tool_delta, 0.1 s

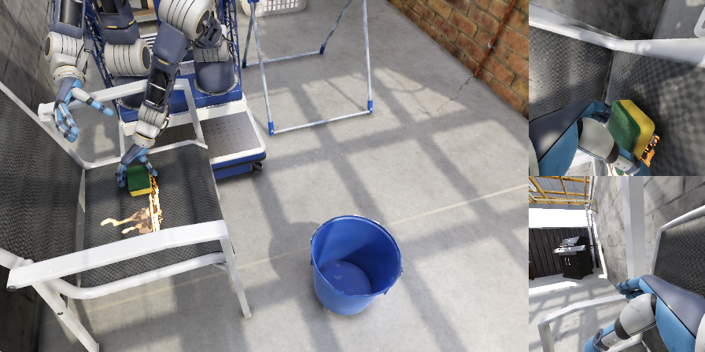R -383 525 599, 72 51 -47, -43 -20 -88, 81, tips 13 -10 103, 18 89 104, 3 90 105, -11 90 102. L -405 870 727, 17 89 -42, 95 -4 30, 81, tips 13 10 103, 18 -89 104, 3 -89 105, -11 -90 102. Camera 1278, -1 77 64, 100 1 0

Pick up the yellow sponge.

R500500500 L500500500t500497501i500503501m500503500r500503500
